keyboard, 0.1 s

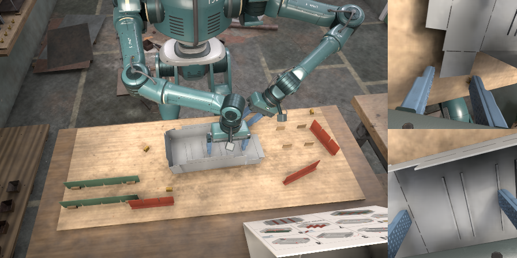R 94 785 512, -2 100 -2, -99 -2 -13, 109. L 172 786 634, -58 81 -8, -81 -58 -11, 44. Base. Camera 833, -2 80 61, 100 2 0

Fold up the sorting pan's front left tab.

L> a3 r4 x19
